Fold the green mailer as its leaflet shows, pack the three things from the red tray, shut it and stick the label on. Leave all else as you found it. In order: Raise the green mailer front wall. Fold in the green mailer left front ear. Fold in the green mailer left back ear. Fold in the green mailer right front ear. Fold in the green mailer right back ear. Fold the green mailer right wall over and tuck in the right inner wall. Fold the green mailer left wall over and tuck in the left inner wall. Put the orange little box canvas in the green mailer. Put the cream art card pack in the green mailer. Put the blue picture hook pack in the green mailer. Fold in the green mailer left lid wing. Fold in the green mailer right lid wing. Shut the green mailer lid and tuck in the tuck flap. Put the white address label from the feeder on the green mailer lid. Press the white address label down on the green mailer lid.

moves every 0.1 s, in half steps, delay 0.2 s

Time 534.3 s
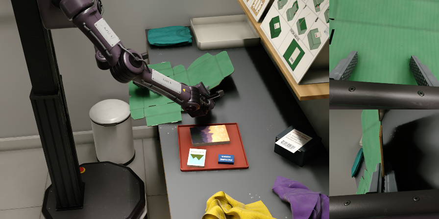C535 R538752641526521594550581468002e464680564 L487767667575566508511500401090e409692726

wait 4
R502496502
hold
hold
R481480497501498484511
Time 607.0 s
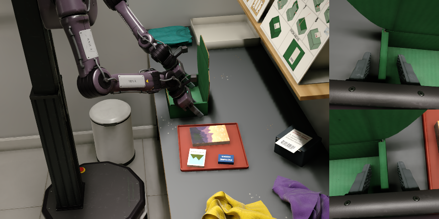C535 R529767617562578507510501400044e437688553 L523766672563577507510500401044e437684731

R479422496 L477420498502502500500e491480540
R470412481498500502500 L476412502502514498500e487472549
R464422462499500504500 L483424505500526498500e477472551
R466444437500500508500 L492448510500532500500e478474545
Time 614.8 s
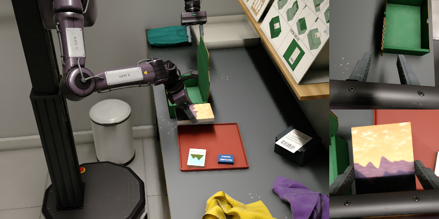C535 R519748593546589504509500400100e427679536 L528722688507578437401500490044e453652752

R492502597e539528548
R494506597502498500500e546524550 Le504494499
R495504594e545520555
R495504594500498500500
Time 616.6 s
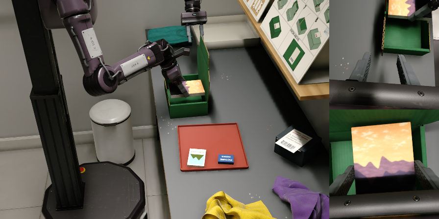C535 R514749635545589505511500401100e441688556 L528723689507578437401500490044e454651752

R500576500
R500570498
R500550498
R502526500
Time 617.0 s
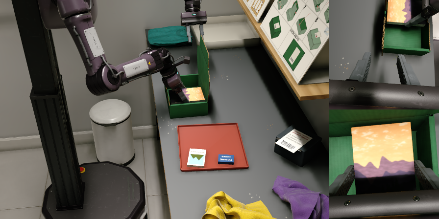C535 R515760635545589505511500401100e444688557 L528723689507578437401500490044e454651752

R502508500
hold
R498500498
hold
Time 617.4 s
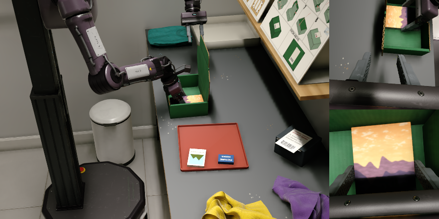C535 R515768635545589505511500401100e445688559 L528723689507578437401500490044e454651752

R498500498500500500510
R498500498500500500508
hold
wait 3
R498492498
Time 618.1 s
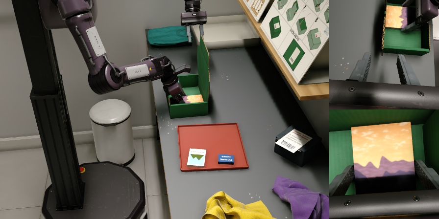C535 R515768635545589505511500401108e445688559 L528723689507578437401500490044e454651752

R498460498e502496491
R500426498
R501410494500498500500
R499416484500492500500
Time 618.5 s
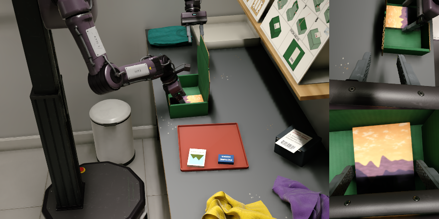C535 R515765635545589505511500401108e445688558 L528723689507578437401500490044e454651752

R500444457500480500500
R502474435500468500500 L498498498
R502490422500462500500e474476446
R501492420500462500500e487466441
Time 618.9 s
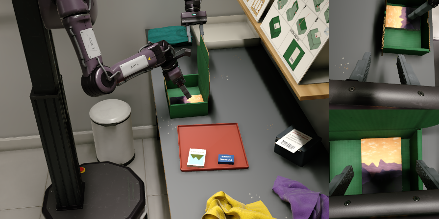C535 R515748631545589509518500402108e439688553 L528723689507577437401500490044e454651752

R501494420500462500500
R500494423500462500500
R499494421500462502500
R500496414500462502500
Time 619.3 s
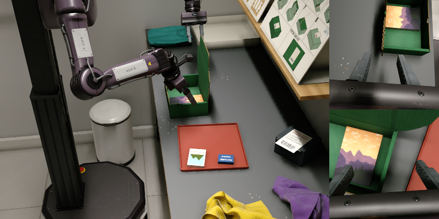C535 R516746613541589521546500411108e434680540 L528723689507578437401500490044e454651752

R503502408500462500500
R504506402500464500500
R505510397500464500500
R507514395500464500500
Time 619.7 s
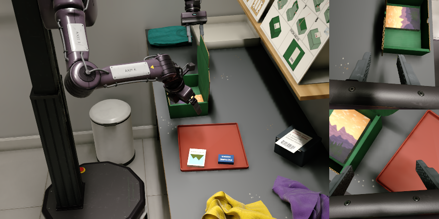C535 R516745595532589532570500429108e433669528 L528723689507578437401500490044e454651752

R507514395500466500500
R505516395500466500500
R504516393500466500500
R507516395500466500500
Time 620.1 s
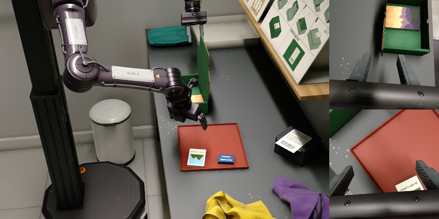C535 R518749571522589540587500451108e435660522 L528723688507578437401500490044e454651752

R505514397500468500500
R503514406498470500500e572492527
R500508437498480498500e557490520
R500500476498492498500e526494509
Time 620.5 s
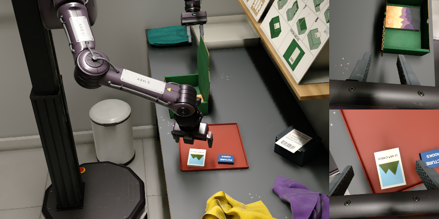C535 R519752548511589545597501475108e444658524 L528723688507578437401500490044e454651752

hold
hold
hold
hold
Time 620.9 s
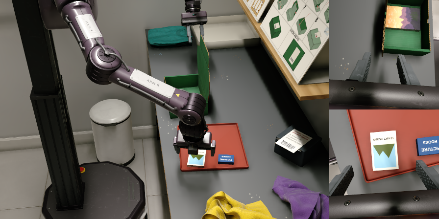C535 R519754540507589545599500484108e451656526 L528723688507578437401500490044e454651752

R498498502
R497496507
hold
R496498503
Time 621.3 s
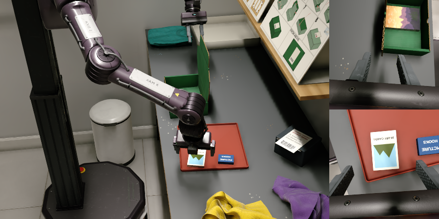C535 R519754540507589545599500484108e451656526 L528723688507578437401500490044e454651752

hold
hold
R501510516500500500472
R503524528
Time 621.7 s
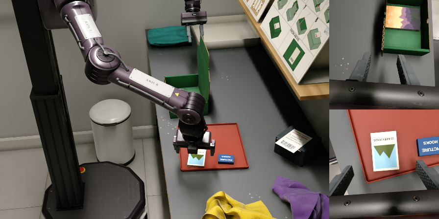C535 R519754540507589545599500484108e450656526 L528722688507578437401500490044e454651752

R504530534
R504530532
R502530520
R500530508
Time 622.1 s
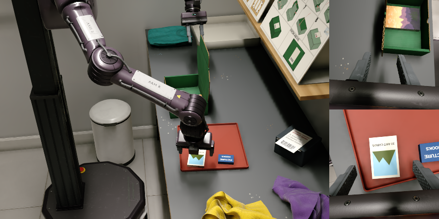C535 R520758545507589545599500484089e452659529 L528723688507578437401500490044e454651752

R497530507
R497528505
R498516502
hold
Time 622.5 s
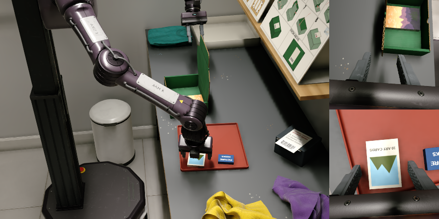C535 R521766548507589545599501484080e456663533 L528723688507578437401500490044e454651752

hold
hold
hold
hold
R496496503
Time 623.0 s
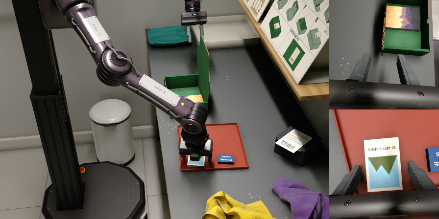C535 R521768548507589545599500484080e457664535 L528723688507578437401500490044e454651752

R494496503
hold
hold
hold
R496498501500500500477
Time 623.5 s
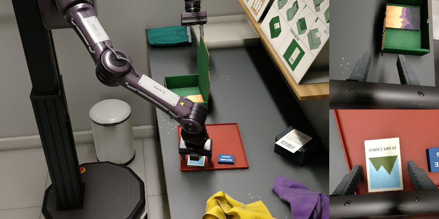C535 R521768548507589545599500484080e456664535 L528723688507578437401500490044e454651752

hold
hold
hold
hold
hold
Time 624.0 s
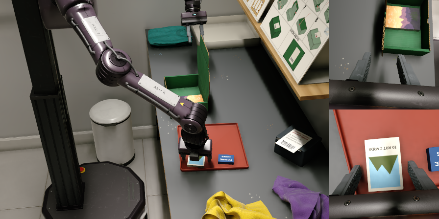C535 R521768548507589545599500484080e457664535 L528723688507578437401500490044e454651752

hold
hold
R497478505500500500496
R498446509500502500500
R492434524500510500500
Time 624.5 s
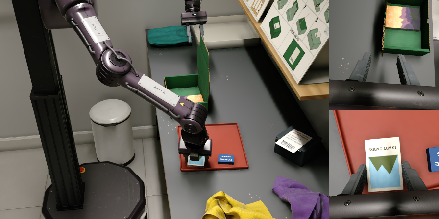C535 R521768548507589545599500484059e457664535 L528723688507578437401500490044e454651752

R488446553500524500500
R486460576500534500500
R487470584502536498500
R488476586502538498500
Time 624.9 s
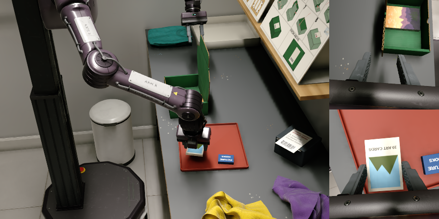C535 R520757553511589544597501475059e446660526 L528723688507578437401500490044e454651752

R487480584502538500500
R487480584502538500500
R485480582500538500500
R485482582500538500500
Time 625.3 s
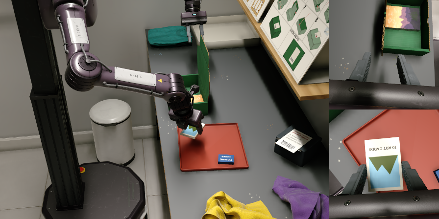C535 R518751571523589539585500448059e436660522 L528723689507578437401500490044e454651752

R487484584502538500500
R490486587502538500500
R492492589500538500500
R495496593500536498500
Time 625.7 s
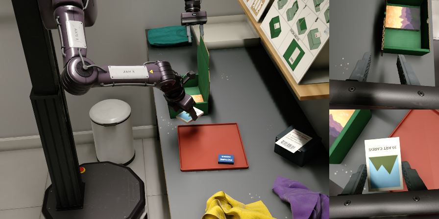C535 R516748590534589531566501425059e432666525 L528723688507578437401500490044e454651752

R497500594500536498500
R499504594500536500500
R500506596500536500500
R499506594500534500500e535540577
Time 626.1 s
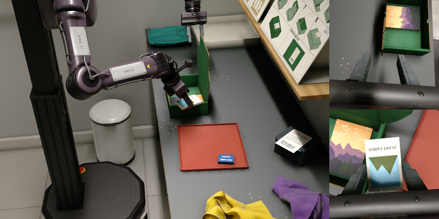C535 R515747610541589520542501409059e433679537 L528723689507578437401500490044e454651752

R501504591500534498500e547526575
R501502569500526498500e540516560
R496500533500512500500e520506531
hold
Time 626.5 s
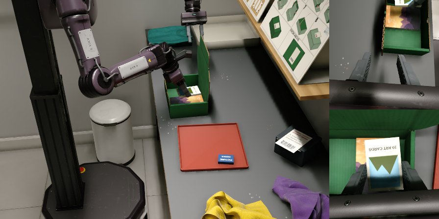C535 R516748631545589508516500401059e440688554 L528723689507578437401500490044e454651752

hold
hold
hold
R500500498
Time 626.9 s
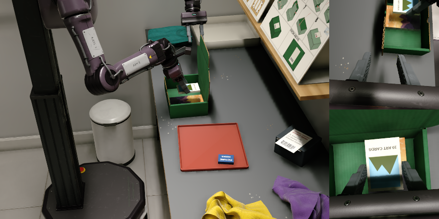C535 R516748636545589505511500401059e443688557 L528723689507578437401500490044e454651752

R502500498
R501500496
hold
hold
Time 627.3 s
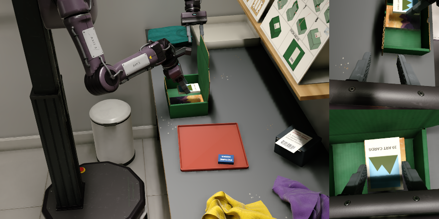C535 R516749636545589505511500401059e442688557 L528723689507578437401500490044e454651752

hold
R498524498
R498550498
R500558498
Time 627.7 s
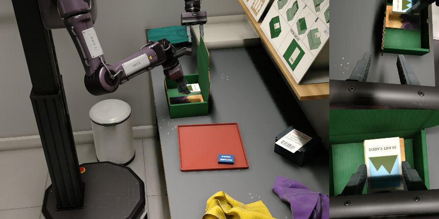C535 R516749635545589505511500401059e442688557 L528723689507578437401500490044e454651752

R500552498
R498538498
R498524498
R498510498
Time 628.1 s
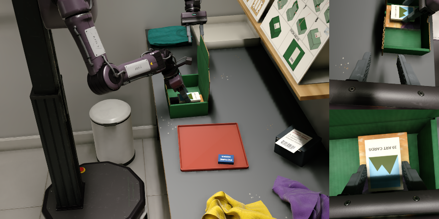C535 R516761635545589505511500401059e445688558 L528723689507578437401500490044e454651752

hold
hold
hold
R498500498500500500510
R498500498500500500509
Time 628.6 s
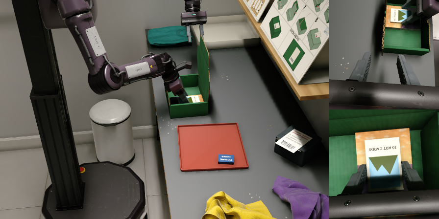C535 R516764635545589505511500401059e445688559 L528723689507578437401500490044e454651752

hold
hold
hold
hold
R500492498
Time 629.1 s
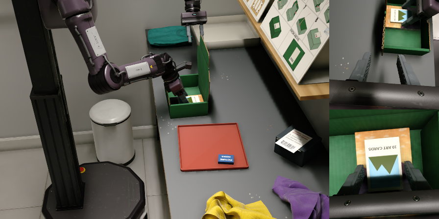C535 R516764635545589505511500401068e445688559 L528723689507578437401500490044e454651752

R500462498
R499432496
R497424484500502500500
R497434464500504500500
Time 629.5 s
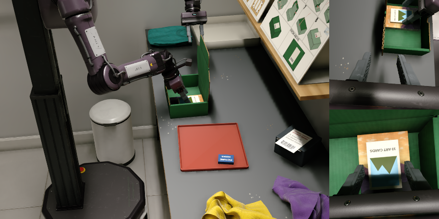C535 R517759635545589505511500401068e445688558 L528723689507578437401500490044e454651752

R500458433500506500500e469496465
R499480409500508500500e463488454
R501488396500510500500
R501490396500510500500
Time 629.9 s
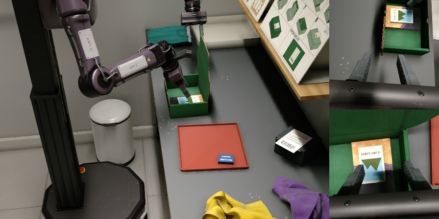C535 R516747625545589504508500400068e438688552 L528723689507578437401500490044e454651752

R506494399500510500500
R512498400500508500500
R520502401500508500500
R527508403498508500500e495480474
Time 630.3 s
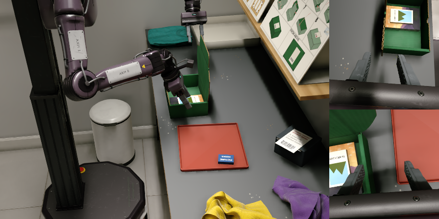C535 R517745602545589501500501400068e428684543 L528723689507578437401500490044e454651752

R533512404498508498500e508480476
R539514405500506498500e511484482
R540516407500506500500
R540512409500506500500
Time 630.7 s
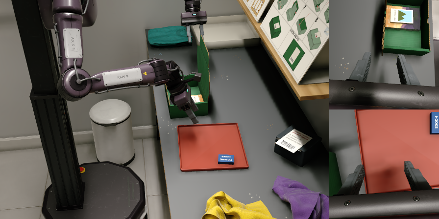C535 R524748580546589498495500400068e425680537 L528723689507578437401500490044e454651752

R538514409500506500500
R538514407500506500500
R540512407500506500500
R535512416500506500500
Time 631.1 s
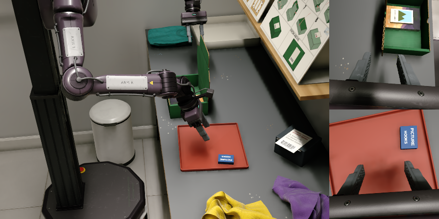C535 R532751559545589496490501400068e427677534 L528723689507578437401500490044e454651752

R521506447
R505500483498502498500
hold
hold
